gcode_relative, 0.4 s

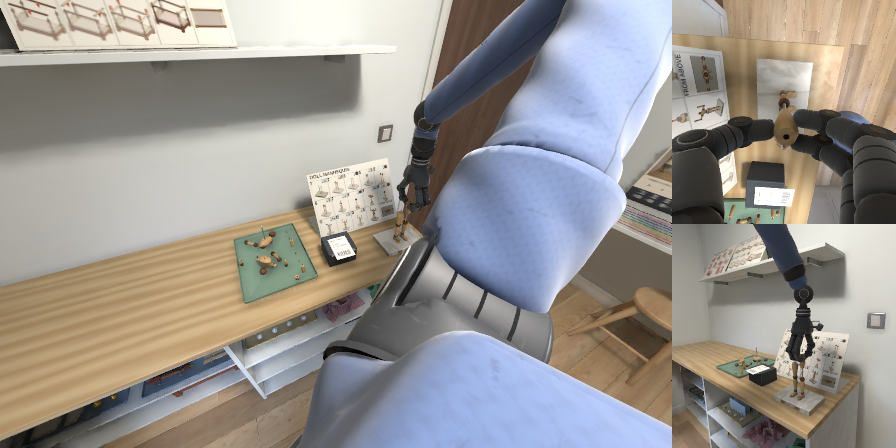R 267 -864 193, -1 3 -100, -85 52 2, 16, tips 0 -21 158, 15 19 160, -15 17 160. Base. Head -56 40. Camera 98 -80 726, 43 -63 -64, -83 -56 0

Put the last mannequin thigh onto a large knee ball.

G91 G1 X0.4 Y-0.3 Z-38.0 A0.1 B-0.1 C0.0 S1.2
M100 (thumb) 0.0 -2.1 1.7
M100 (index) 0.0 2.6 0.8
M100 (middle) 0.0 1.6 0.3
